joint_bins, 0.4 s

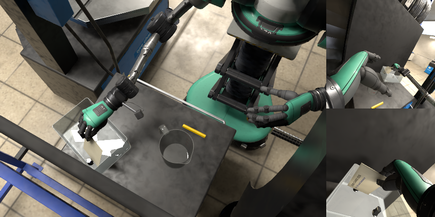R joints 36 33 -15 87 -7 -45 46, 706 -383 883, 55 -19 -81, 76 -29 59, 0, tips 15 44 124, 20 54 125, 4 54 125, -12 44 119, -27 51 109. L joints 16 36 3 143 -109 53 -131, 418 67 1097, 8 -92 -39, -93 7 -36, 96, tips 15 12 123, 21 -106 124, 4 -106 125, -13 -107 122, -28 -104 102. Torso joints 209. Camera 830 8 1826, -33 -21 -92, -48 88 -3

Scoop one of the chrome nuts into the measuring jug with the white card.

126 129 129 129 130 130 128 0 128 128 128 128 129 129 128 128 128 128 129 129 128 128 128 128 128 128 128 128 128 128 255 128 128 128 128 128 128 128 128 128 128 128 128 128 128 128 128
